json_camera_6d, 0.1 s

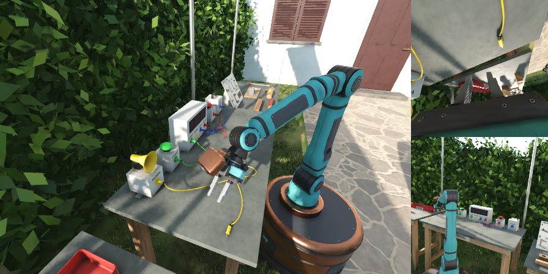R 35 204 655, -45 89 -6, 76 35 -55, 32. Camera 618, 1 -86 -51
{"arm": {"position": [0.035, 0.204, 0.655], "rotation": [0.469, 0.293, 0.833, 0.759, 0.347, -0.550], "gripper": 0.032}}

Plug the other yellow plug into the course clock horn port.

{"arm": {"position": [0.070, 0.224, 0.641], "rotation": [0.366, 0.225, 0.903, 0.870, 0.263, -0.418], "gripper": 0.032}}
